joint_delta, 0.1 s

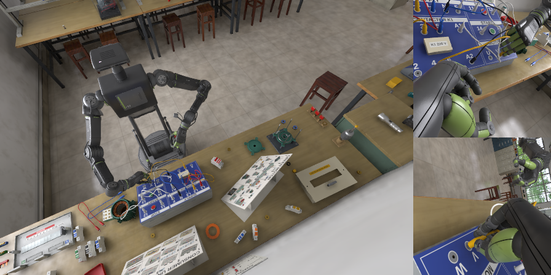R joints 54 25 -39 58 100 -91 -121, 546 -123 870, 28 45 -85, -66 74 17, 0, tips 13 44 123, 20 59 128, 3 49 125, -13 47 122, -28 49 109. L joints 25 61 -38 123 82 -40 42, 387 105 931, -23 -74 -63, -96 27 3, 12, tips 17 -28 106, 17 -66 108, 6 -43 74, -10 -40 66, -21 -39 59. Torso joints 410. Base. Camera 1064 92 2018, -47 19 -86, 44 89 -4

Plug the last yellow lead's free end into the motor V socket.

R504488496468493502480500t504519492i499479493m501496498r500501500l500500500 L502498500498502499499501t500500500i500500500m500500500r500500500l500500500 B500500500
